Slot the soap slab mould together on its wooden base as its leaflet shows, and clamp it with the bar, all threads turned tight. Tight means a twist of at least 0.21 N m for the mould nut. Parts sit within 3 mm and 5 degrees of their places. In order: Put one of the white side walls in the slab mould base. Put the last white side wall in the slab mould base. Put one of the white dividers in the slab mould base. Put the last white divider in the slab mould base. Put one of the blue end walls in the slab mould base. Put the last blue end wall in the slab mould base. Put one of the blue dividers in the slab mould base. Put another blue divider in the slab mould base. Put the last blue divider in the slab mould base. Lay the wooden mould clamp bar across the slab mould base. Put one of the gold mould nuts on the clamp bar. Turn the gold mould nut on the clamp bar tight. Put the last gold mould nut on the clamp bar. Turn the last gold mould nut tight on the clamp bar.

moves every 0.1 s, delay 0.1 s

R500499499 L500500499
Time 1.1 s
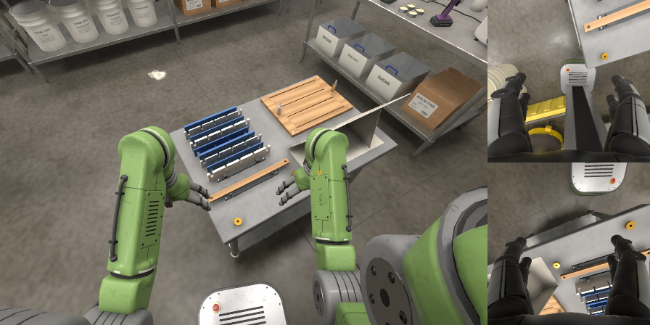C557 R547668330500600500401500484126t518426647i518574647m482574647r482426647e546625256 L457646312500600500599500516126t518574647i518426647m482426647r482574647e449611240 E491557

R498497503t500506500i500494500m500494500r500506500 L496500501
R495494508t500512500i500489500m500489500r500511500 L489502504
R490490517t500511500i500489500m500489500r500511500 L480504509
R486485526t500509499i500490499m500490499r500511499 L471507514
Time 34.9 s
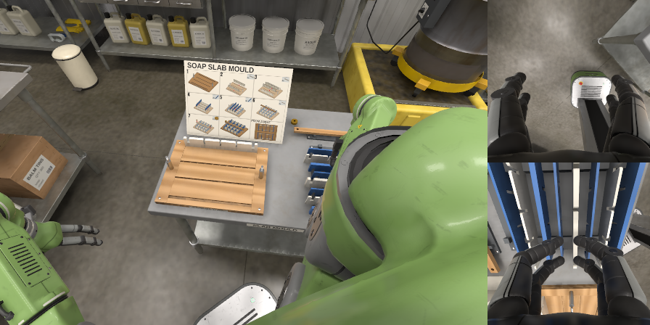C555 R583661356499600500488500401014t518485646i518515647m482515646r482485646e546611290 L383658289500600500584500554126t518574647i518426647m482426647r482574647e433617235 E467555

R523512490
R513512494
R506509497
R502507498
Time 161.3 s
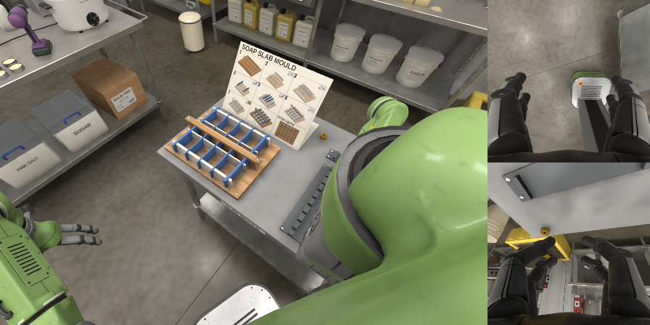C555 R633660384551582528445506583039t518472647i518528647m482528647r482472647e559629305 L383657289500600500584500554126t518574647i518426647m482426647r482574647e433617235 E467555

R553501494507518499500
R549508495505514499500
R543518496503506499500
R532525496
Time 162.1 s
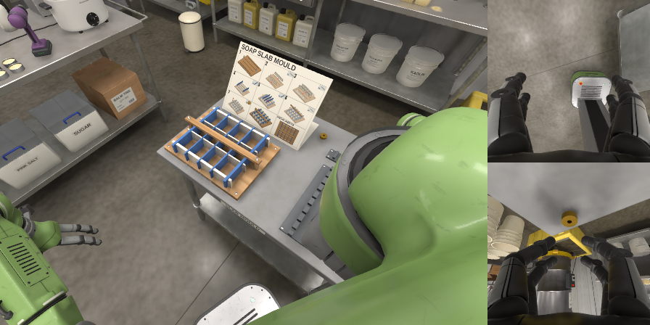C555 R660674381557579523462499593039t518472647i518527647m482528647r482472647e572623309 L382657289500600500584500554126t518574647i518426647m482426647r482574647e432617235 E467555

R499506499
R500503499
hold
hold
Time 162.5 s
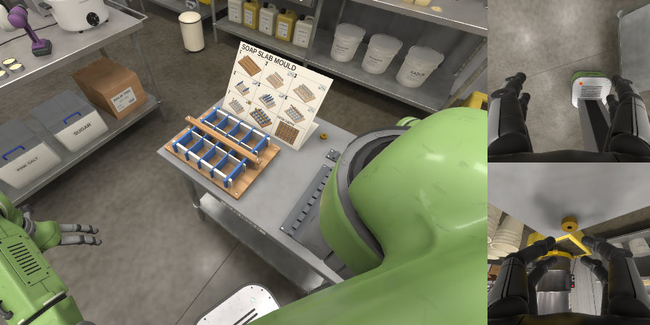C555 R661676381557579524462500593039t518472647i518527647m482528647r482472647e572623309 L383657289500600500584500554126t518574647i518426647m482426647r482574647e433617235 E467555

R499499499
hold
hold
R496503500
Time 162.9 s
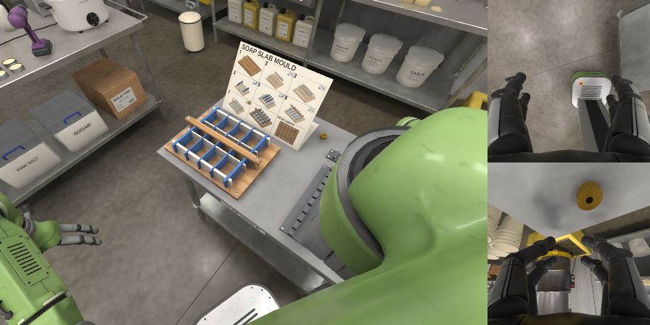C555 R660676381557579524462500592039t518472647i518527647m482528647r482472647e572623309 L383657289500600500584500554126t518574647i518426647m482426647r482574647e433617235 E467555

R492508502
R491513502
R493515501
R497514500
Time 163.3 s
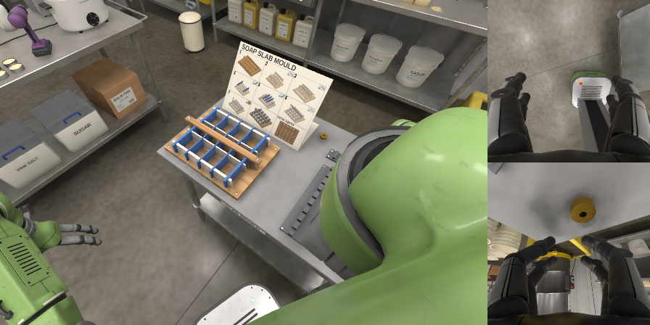C555 R658681382557579524462500592039t518472647i518527647m482528647r482472647e571624310 L383657289500600500584500554126t518574647i518426647m482426647r482574647e433617235 E467555

R499511499
R500506499500500500500
hold
hold
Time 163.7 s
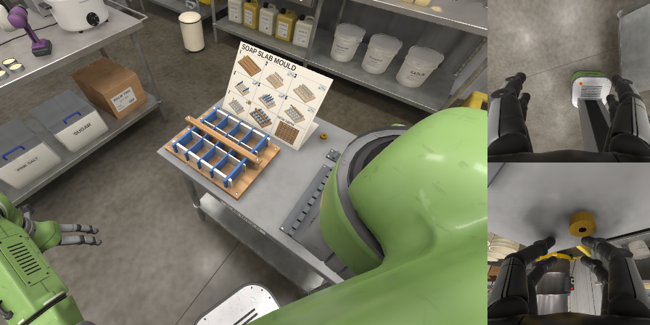C555 R657685382557579524462500592039t518472647i518527647m482528647r482472647e571624310 L383657289500600500584500554126t518574647i518426647m482426647r482574647e433617235 E467555

R499499498t500503500i500497500m500497500r500503500
Rt500508500i500495500m500495500r500505500
Rt500505500r500505500
Rt500505500i500495500m500495500r500505500
Rt500504500i500495500m500495500r500505500
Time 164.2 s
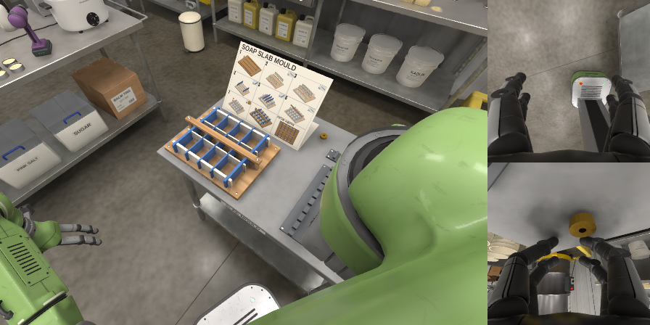C555 R657685382557579524462500592029t518478647i518524647m482524647r482476647e571624310 L383657289500600500584500554126t518574647i518426647m482426647r482574647e433617235 E467555

Ri500495500m500495500r500505500
Ri500497499m500497499r500504499
Rt500505498i500492497m500492497r500509497
Rt500500501i500498500m500499500r500501500
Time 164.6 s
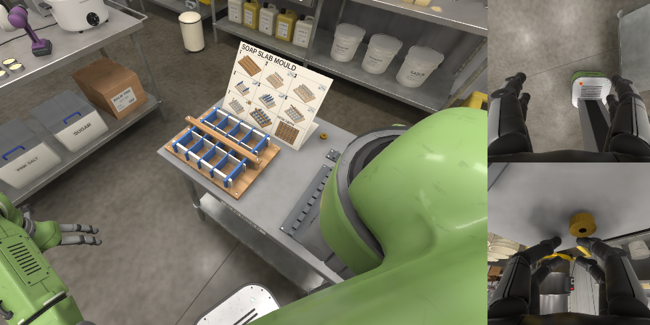C555 R657685382557579524462500592021t518482646i518519646m482519646r482481647e571624310 L383657289500600500584500554126t518574647i518426647m482426647r482574647e433617235 E467555

Rt500499501i500500501
hold
hold
R500492499499500502500t500496500i500503500m500503500r500497500
R498484499498500504500t500490499i500508500m500508500r500492500
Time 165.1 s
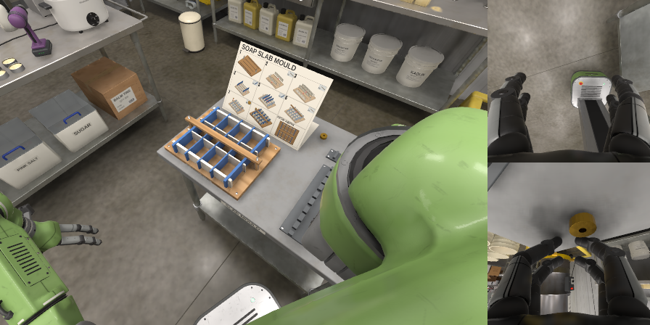C555 R657685382557579523462500592018t518483647i518517646m482517646r482483646e571624310 L383657289500600500584500554126t518574647i518426647m482426647r482574647e433617235 E467555

R488482501498500507500t500490499i500510500m500510500r500490500
R477487501497500508500t500493500
R478498501497500506500t500498500i500504500
R484509500498500504500
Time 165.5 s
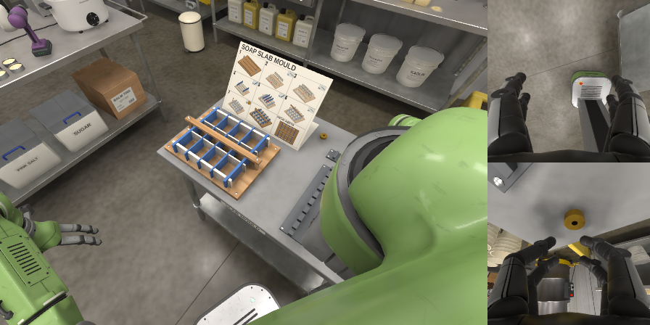C555 R652679383550584521462500592037t518473646i518526646m482526646r482474647e570623311 L383657289500600500584500554126t518574647i518426647m482426647r482574647e432617235 E467555

R492514500
R497514499
R499508499
hold
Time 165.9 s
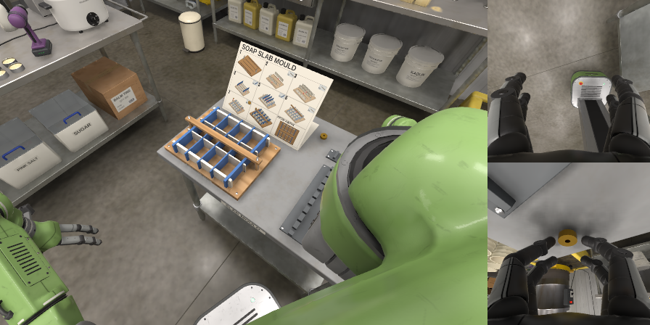C555 R648684383547586519462500593039t518473646i518527646m482528646r482473647e569623311 L383657289500600500584500554126t518574647i518426647m482426647r482574647e433617235 E467555

hold
hold
hold
R500499498
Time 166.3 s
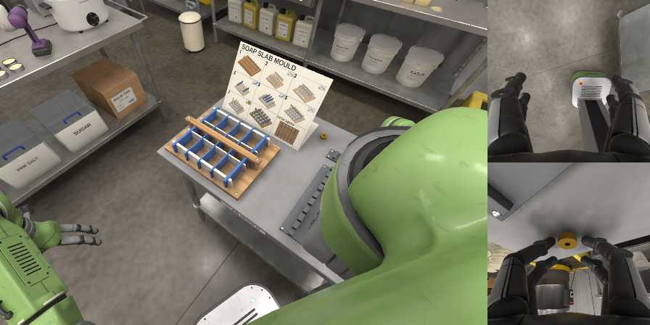C555 R647685383547586519462500592039t518473646i518527646m482528646r482473647e569624312 L383657289500600500584500554126t518574647i518426647m482426647r482574647e433617235 E467555

Rt500502500i500497500m500498500r500503500
R500499498t500508500i500495500m500492500r500505500
R500499498t500509500m500490500
Rt500504500i500495500m500495500r500505500
Rt500503500i500495500m500496500r500505500
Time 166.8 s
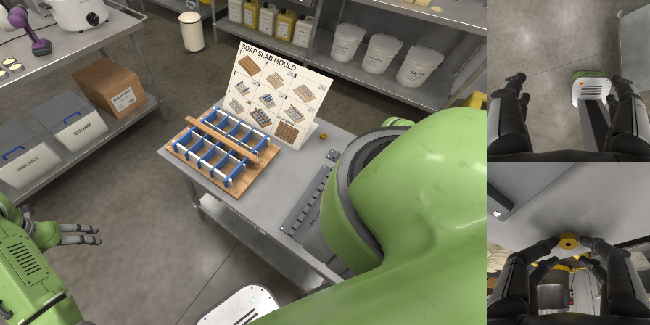C555 R647685383546586519462500592029t518479646i518524646m482522646r482476647e569624311 L383657289500600500584500554126t518574647i518426647m482426647r482574647e433617235 E467555

Rt500499500i500500499r500505500
Rt500504499i500496499m500495499r500504499
Rt500508498i500491497m500491497r500507497
Rt500510497i500486496m500488496r500510496
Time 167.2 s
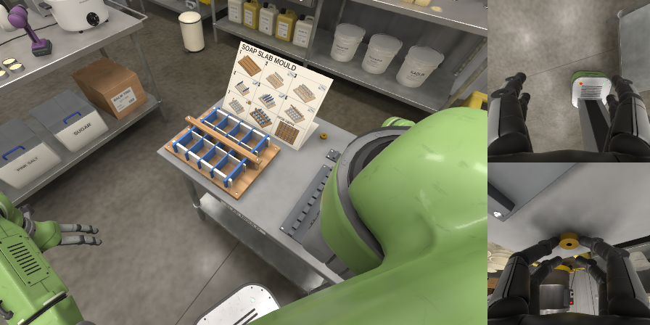C555 R648685383547586519462500592027t518479647i518523646m482518646r482482646e569624311 L383657289500600500584500554126t518574647i518426647m482426647r482574647e433617235 E467555

hold
Rm500495499r500504499
Rt500505498i500492498m500503501r500497501
Rt500504499i500493499m500505502r500495502
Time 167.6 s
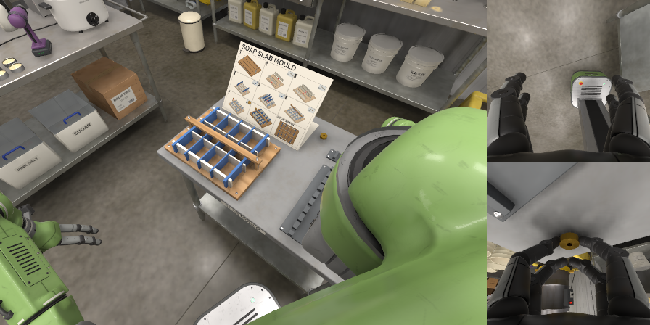C555 R648685383547586519462500592024t518481646i518522646m482507643r482490643e569624311 L383657289500600500584500554126t518574647i518426647m482426647r482574647e433617235 E467555

R500497499
R500490499
R500481499i500493498
R500468499
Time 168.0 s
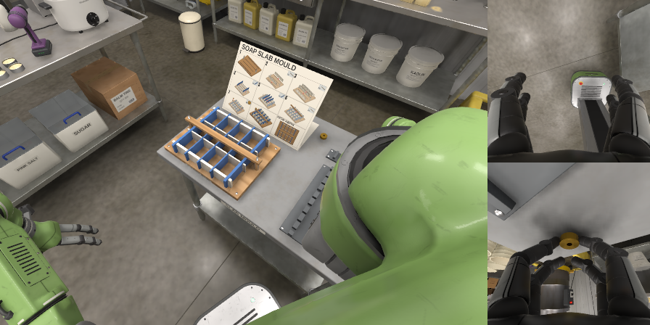C555 R648683383547586519462500592025t518481647i518522647m482511645r482486645e569624311 L383657289500600500584500554126t518574647i518426647m482426647r482574647e433617235 E467555

R498457498t500506498i500492498
R490452498t500507498i500491497m500499499r500502499
R479454498t500508498i500490497m500497499r500503499
R464467497t500508497i500488496m500496498r500504498
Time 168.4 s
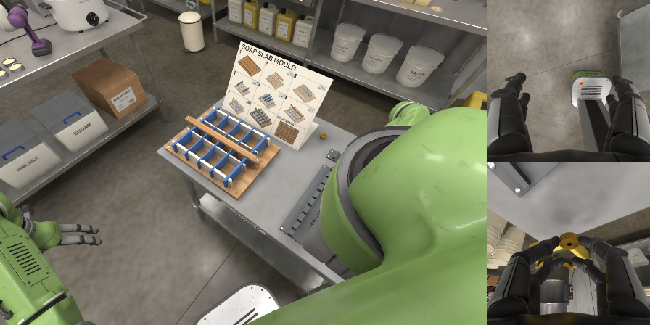C555 R645665382547586520462500592025t518481647i518522647m482511644r482486644e567623310 L383657289500600500584500554126t518574647i518426647m482426647r482574647e433617235 E467555

R452482496t500509497i500487496m500495499r500504499
R446492495m500497499
R445497495
R444500495t500507497i500489496m500501500r500499500
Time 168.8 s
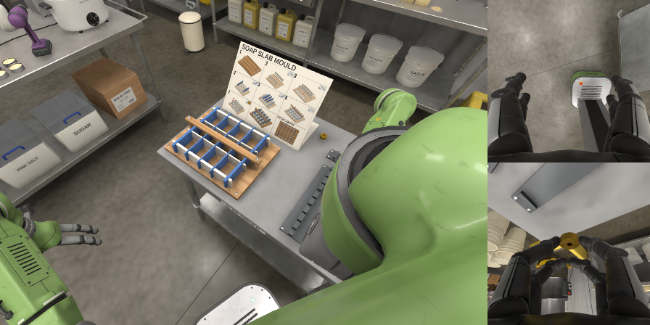C555 R627658381547586520462500592024t518481647i518522647m482507643r482490643e558627307 L383657289500600500584500554126t518574647i518426647m482426647r482574647e433617235 E467555

R444500495t500506498i500491497m500503501r500497501
R444500495t500505499i500492498m500505502r500495502
R444500495t500506498i500491497m500503501r500497501
R444500495t500508498i500489497m500499500r500501500
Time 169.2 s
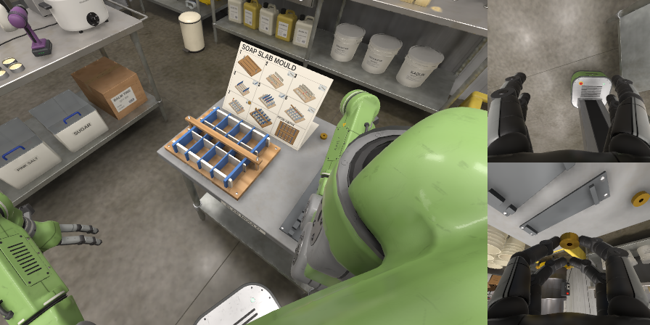C555 R603657380547586520462500592025t518481647i518522647m482509644r482488644e547632301 L383657289500600500584500554126t518574647i518426647m482426647r482574647e433617235 E467555

R443500495t500507497i500490497m500499499r500502499e481500490
R444499496e483499492
R445500495t500506498i500491497m500501500r500499500e484500494
R444501495t500507498i500490497m500500501r500500499e485499494 Le500501500
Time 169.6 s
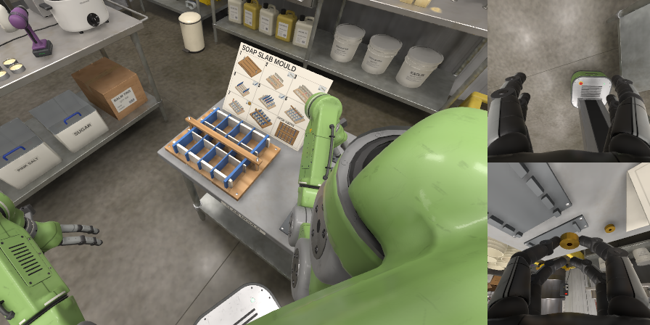C555 R579658378547586520462500592024t518481646i518522647m482509643r482489644e539634295 L383658289500600500584500554126t518574647i518426647m482426647r482574647e433617235 E467555

R444500495t500509497i500486496m500497499r500503499
R444500495i500486495m500495498r500504498
R444500495m500497498r500503499
R444500495i500487496r500501500
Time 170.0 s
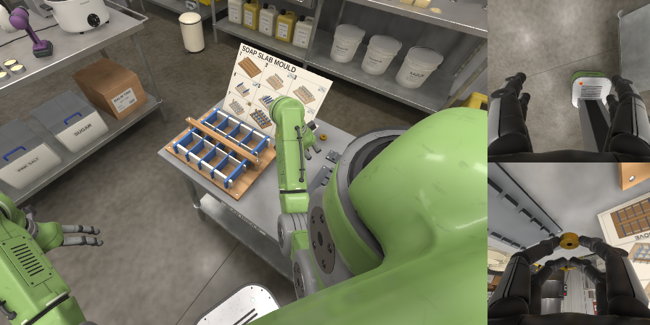C555 R555659376547586520462500592024t518481647i518522647m482507643r482490643e532634293 L383659289500600500584500554126t518574647i518426647m482426647r482574647e433618235 E467555

R445500495t500508497i500489497m500501501r500499501
R447500495m500502501
R451500496r500499501
R460499497t500507498i500490497m500502501r500498501
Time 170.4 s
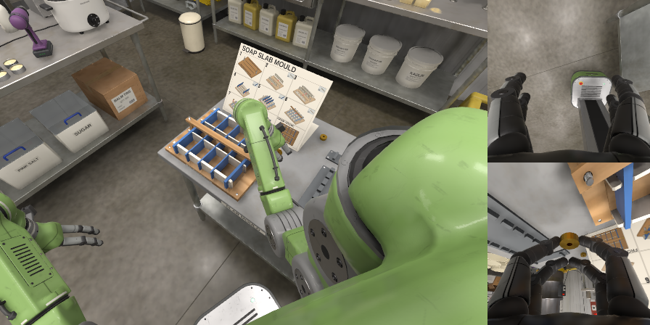C555 R531659375547586519462500592024t518481646i518522647m482507643r482490643e526632294 L383659289500600500584500554126t518574647i518426647m482426647r482574647e433618235 E467555

R470500497t500506498
R481500498t500505498i500492497m500503501r500497501
R490501498t500504499i500494499m500505502r500495502
R496502499i500494498r500496501
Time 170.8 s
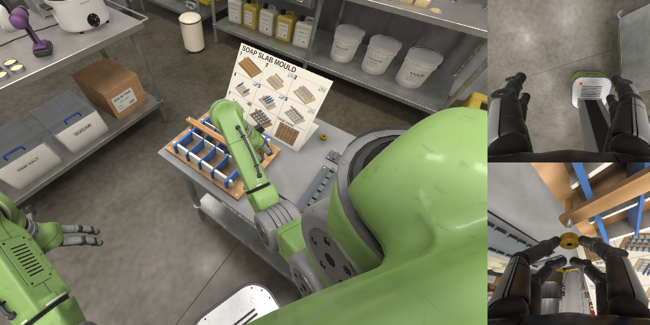C555 R517659374547586519462500593025t518481647i518522647m482509644r482489644e521630297 L383659289500600500584500554126t518574647i518426647m482426647r482574647e434618235 E467555

R499503499m500503501
R500502499
hold
Rm500499500
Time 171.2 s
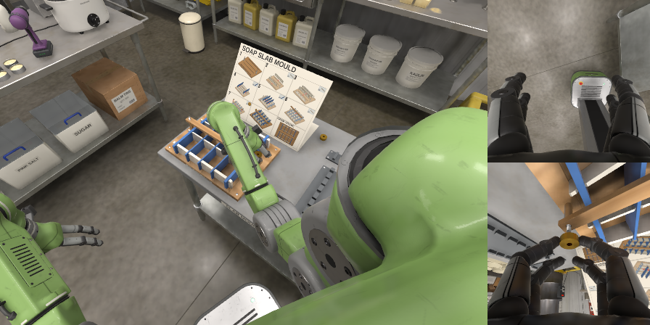C555 R516661374547586519462500592025t518481647i518522647m482513645r482485645e520631297 L383659289500600500584500554126t518574647i518426647m482426647r482574647e433618235 E467555

Rt500505498i500493498
hold
R501501499m500499499
R500503498
R500504498
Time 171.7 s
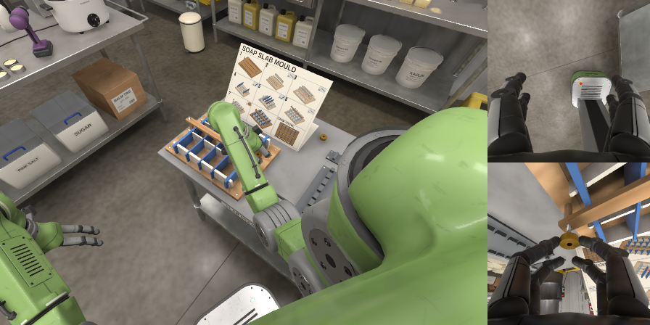C555 R516661374547586519462500592025t518481646i518522647m482512645r482485645e521631296 L383659289500600500584500554126t518574647i518426647m482426647r482574647e433618235 E467555

R500504499
R500504499
R501505499
R501506499
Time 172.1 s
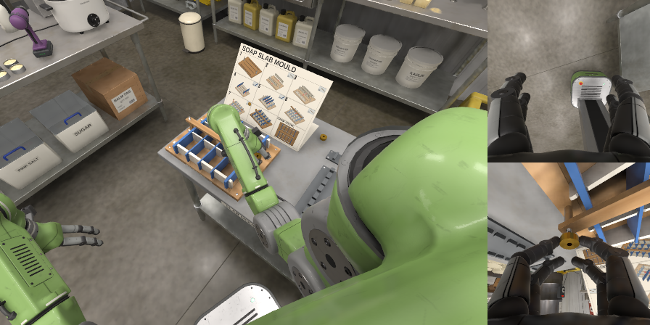C555 R516663374547586519462500593025t518481646i518522647m482511644r482485645e521632296 L383659289500600500584500554126t518574647i518426647m482426647r482574647e433618235 E467555

R500505499
R500503499
hold
Rt500506498i500492498m500499500r500502499
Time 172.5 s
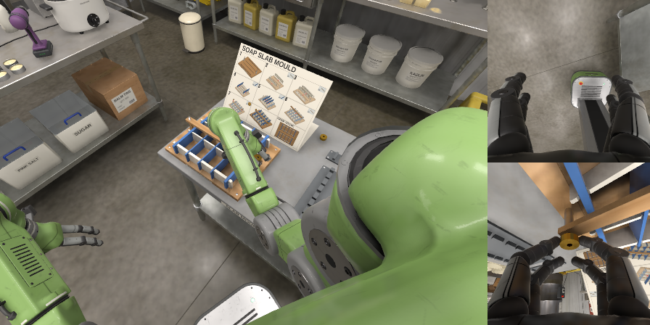C555 R516666374547586519462500592025t518481646i518522647m482511644r482485645e521633296 L383659289500600500584500554126t518574647i518426647m482426647r482574647e433618235 E467555

Rt500507498i500490497m500498499r500503499
Rt500505498i500492498
R500499500t500502499i500497499m500499500r500500501
R500499501t500499500i500501500m500502501r500497501
R500499501500498500500t500499500i500502500m500503501r500496501
R500499500500494501500t500499500i500503500m500504500r500496500
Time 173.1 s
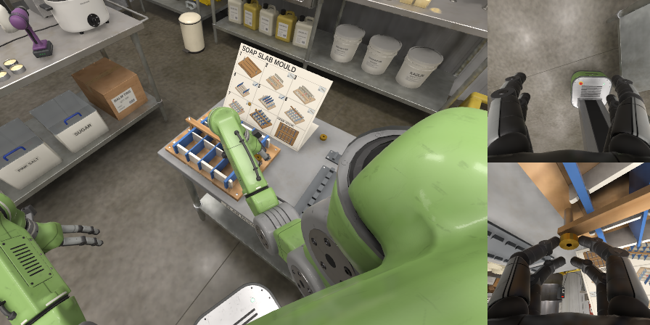C555 R516665374546586519462500592027t518479647i518522647m482511644r482485645e521633296 L383659289500600500584500554126t518574647i518426647m482426647r482574647e433618235 E467555

R501500501497484505500t500498500i500503500m500504500r500496500
R502500502494472508500t500495500i500506500m500509501r500493500
R501500503492460509500t500493500i500504500m500512502r500492501
R499500504490451509500t500496500i500502500m500511502r500492501
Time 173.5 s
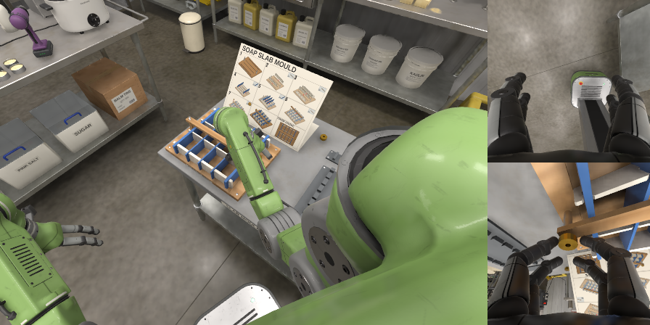C555 R516666375532591526434501575036t518475647i518527647m482517645r482480645e526635291 L383659289500600500584500554126t518574647i518426647m482426647r482574647e434618235 E467555

R498501504489447507500
R496501503488446505500i500499500m500504501
R495501502487447502500
R494501501487447499500
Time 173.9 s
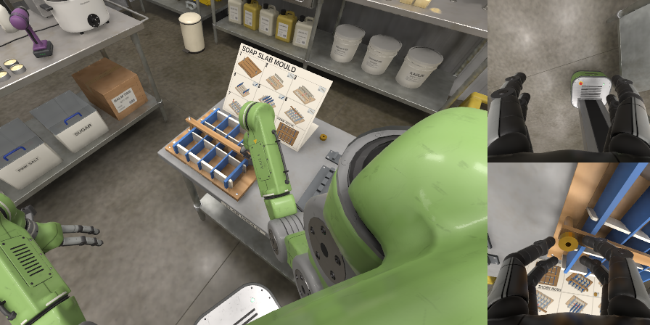C555 R513667377505597524401501516040t518472647i518528647m482526646r482474646e528634293 L383659289500600500584500554126t518574647i518426647m482426647r482574647e433618235 E467555

R493501499487446497500m500501500
R493500498488446495500
R494500495493447494500
R494500493497447496500
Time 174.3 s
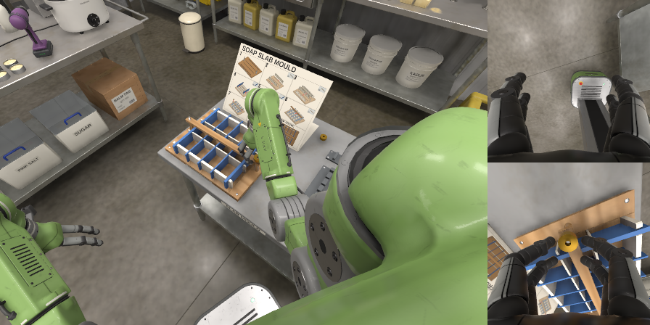C555 R510667376497600504421500439039t518472647i518527647m482527647r482473646e528627301 L383659289500600500584500554126t518574647i518426647m482426647r482574647e433618235 E467555

R496500491499446498500
R498498491500446499500
R500499491500446500500
R502500491500446500500
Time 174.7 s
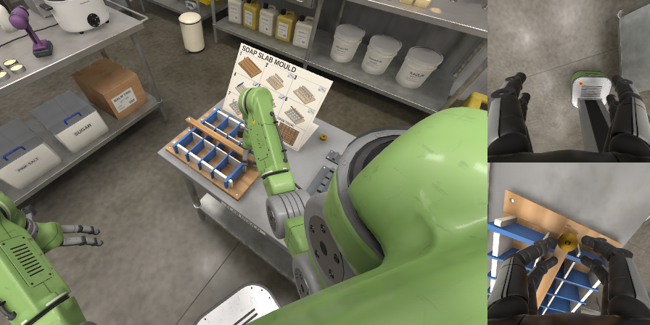C555 R508667373500600500490500401039t518472647i518527647m482527647r482473646e527622300 L383659289500600500584500554126t518574647i518426647m482426647r482574647e434618235 E467555

R504500492500447500500
R505499492500447500500
R506499493500446500500
R507499494500446500500
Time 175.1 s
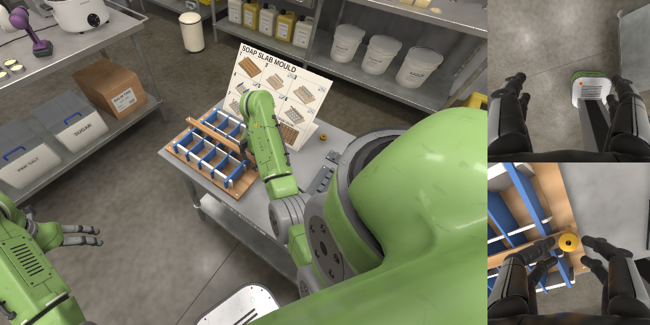C555 R510667370500600500565500424039t518472647i518527647m482527647r482473646e528620296 L383659289500600500584500554126t518574647i518426647m482426647r482574647e433618235 E467555

R508500496500447500500
R508500498500448500500
R507499499500455500500
R506499499500465500500
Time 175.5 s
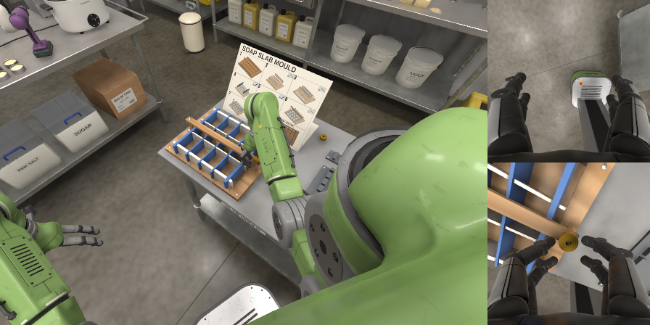C555 R513667369500600500600500494039t518472647i518527647m482527647r482473646e529616294 L383659289500600500584500554126t518574647i518426647m482426647r482574647e433618235 E467555

R503499499500481500500
R501500499500494500500
R500500499500499500500
hold
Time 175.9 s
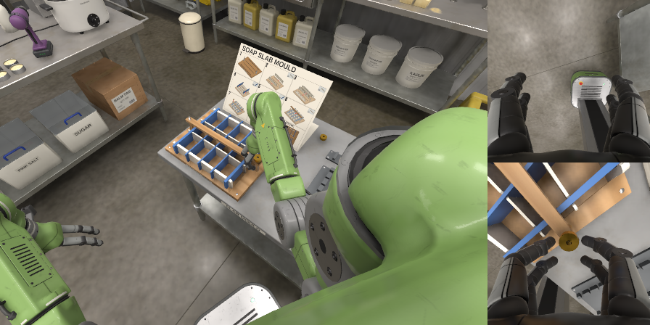C555 R514668369500600500596500528039t518472647i518527647m482527647r482473646e530615294 L383659289500600500584500554126t518574647i518426647m482426647r482574647e433618235 E467555

Rt500503500i500497500m500497500r500502501
Rt500505500i500495500m500495500r500504501
R501500499500501500500t500505500i500495500m500495500r500505500
R500500499500504500500t500505500i500495500m500495500r500506500
R499499499500509500500t500505500i500495500m500495500r500506500
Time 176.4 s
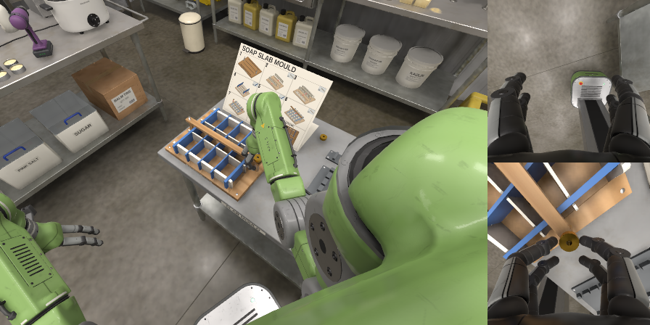C555 R514668368500600500596500527031t518477647i518524647m482524647r482476647e530615294 L383659289500600500584500554126t518574647i518426647m482426647r482574647e433618235 E467555

R497499499500521500500t500504499i500494499m500495499r500506499
R495500499500534500500t500514494i500479492m500481492r500519492
R493500500500546500500t500523489i500467483m500469484r500530484
R492499502500553500500t501521490i500469484m500474486r500525486
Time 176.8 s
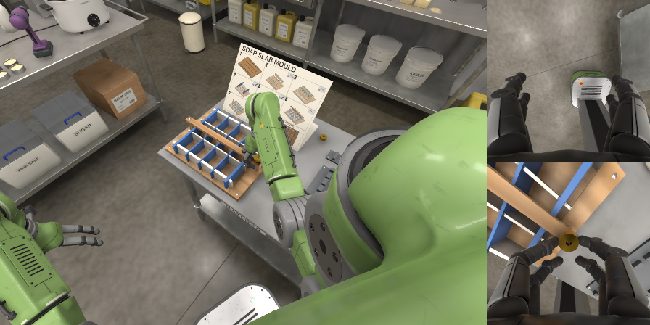C555 R512668368500600500599500487023t518481646i518520646m482511643r482490643e529617295 L383659289500600500584500554126t518574647i518426647m482426647r482574647e433618235 E467555

R493499503501556500500t501521492i500470487m500486494r500514494
R494498504501556500500t501518493i500473489m500489496r500511496
R495498506500556500500t500517494i500474490m500491497r500509497
R496499507500557500500t500515494i500477491m500493497r500507497
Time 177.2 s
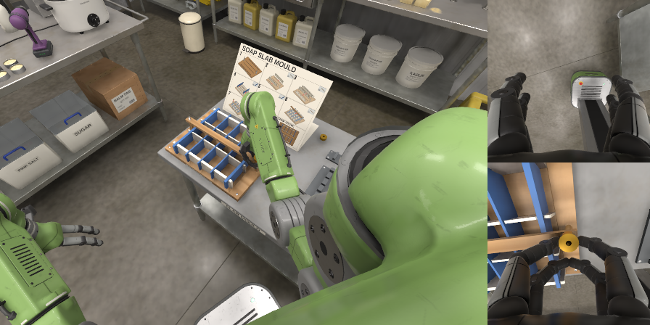C555 R509668370500600500557500418023t519481646i518520646m482506642r482495642e528621298 L383659289500600500584500554126t518574647i518426647m482426647r482574647e433618235 E467555

R498499507500557500500t500513496i500481493m500496499r500504499
R500499507500557500500t500510497i500485495m500499500r500501500
R502499507500556500500t500508497i500488496m500502501r500498501
R504499507500556500500t500507498i500491497m500504501r500496501
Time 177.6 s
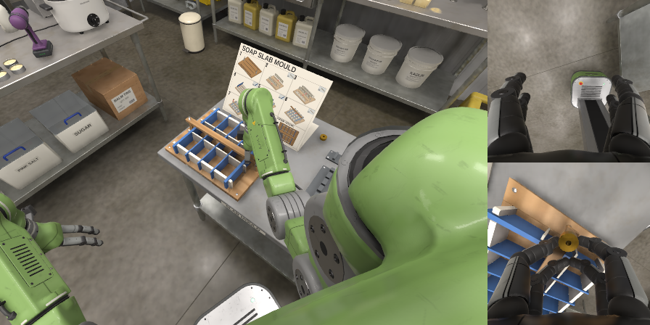C555 R508668373500600500485500401023t519480647i518520647m482507642r482494643e527623301 L383659289500600500584500554126t518574647i518426647m482426647r482574647e433618235 E467555

R505499506500556500500t500505498i500493498m500506502r500494502
R506499505500557500500t500505499i500494498m500506502r500494502
R507499503500557500500i500493498m500504501r500496501
R508499501500557499500t500508497i501490497m500498499r500502499
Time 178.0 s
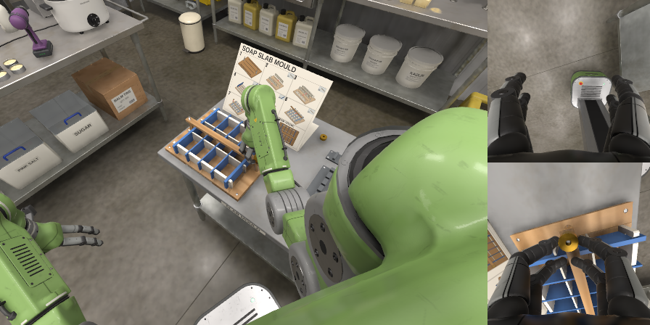C555 R511668377500600500410500456025t518479647i518520647m482513645r482488645e527627305 L383659289500600500584500554126t518574647i518426647m482426647r482574647e433618235 E467555

R509500499500557499500t500510497i501489497m500496499r500504499
R509500498500556500500i501488496m500495498r500505498
R508499496500556500500t500510497i501487496m500496499
R507499494500556500500t500509497i501489496m500499499r500501499
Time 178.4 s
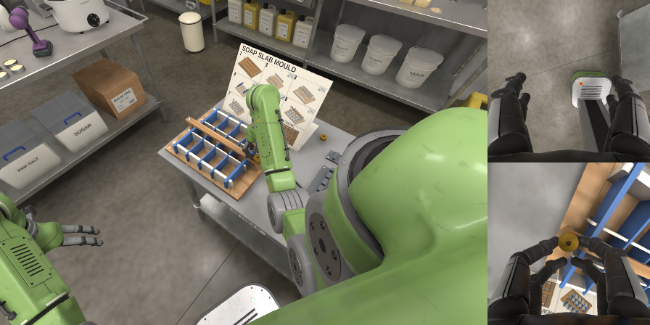C555 R514668377500600500404500529024t518480647i518520647m482510643r482491644e528629305 L383659289500600500584500554126t518574647i518426647m482426647r482574647e433618235 E467555

R506500493500557500500t500508497i501490497m500502501r500498501
R504500492500557500500t500506498i501492498m500504502r500497502
R502499491500556500500i501493498m500504502r500496502
R501499490500556500500
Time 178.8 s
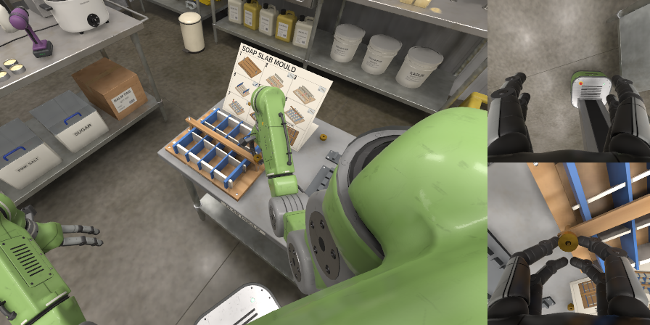C555 R517668375500600500460500592024t518480647i518520647m482510644r482490644e529633304 L383659289500600500584500554126t518574647i518426647m482426647r482574647e433618235 E467555

R499500490500557500500
R498500491500555500500
R497499493500546500500t501507498i500491498m500499500r500501500
R497499495500535500500t501505498i500493498
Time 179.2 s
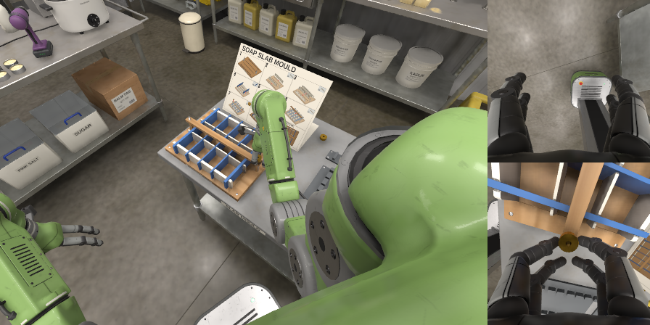C555 R517668371500600500542500591024t518480647i518520647m482512645r482488645e529634300 L383659289500600500584500554126t518574647i518426647m482426647r482574647e433618235 E467555

R498499497500520500500t500502500i500498500m500499500r500501500
Rt500499500i500501500m500501500r500499500
R500499499500499500500t500498500m500502500r500498500
R501499500500494500500i500502499m500503500r500497500
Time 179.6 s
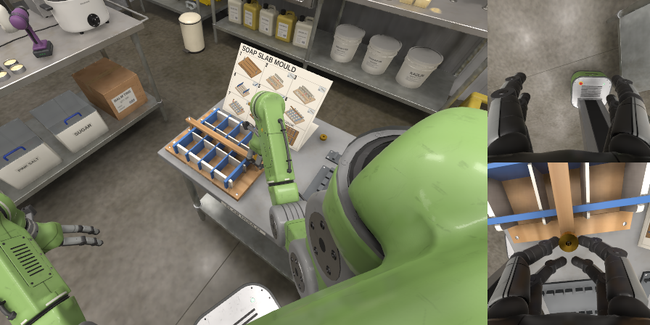C555 R516668370500600500569500572027t518479647i518522647m482512645r482488645e529633299 L383659289500600500584500554126t518574647i518426647m482426647r482574647e433618235 E467555

R502499501500483500500t500497499i500502499m500504500r500496500
R503499503500471500500t500495500i500505500m500509501r500491501
R503499504500460500500t500495500i500506500m500512501r500488501
R503499506500452500500i500503500m500510501r500490501
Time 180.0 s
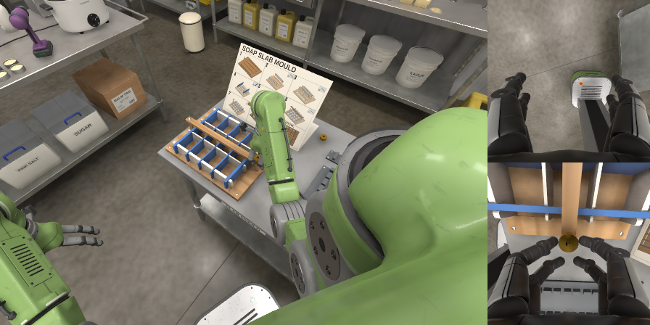C555 R517668371500600500549500587032t518476646i518524646m482516645r482484645e529632300 L383659289500600500584500554126t518574647i518426647m482426647r482574647e433618235 E467555

R502499507500448500500m500507501r500493501
R500499507500447500500
R498499507501447500500
R496499506501448500500
